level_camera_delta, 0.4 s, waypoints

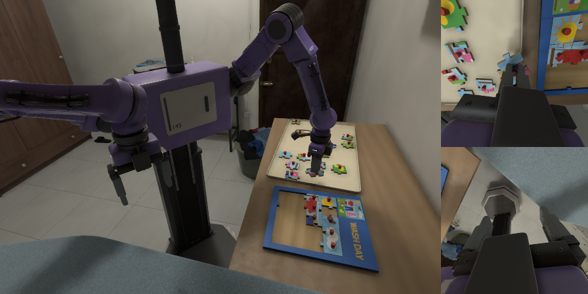R -196 354 439, 0 100 0, -84 0 -54, 94. L 329 572 777, 1 100 1, -57 1 -82, 11. Base. Camera 649, -3 50 86, 100 7 0

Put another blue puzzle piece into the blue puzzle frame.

R500500500500500500500 L449501340499525501489 B500500500
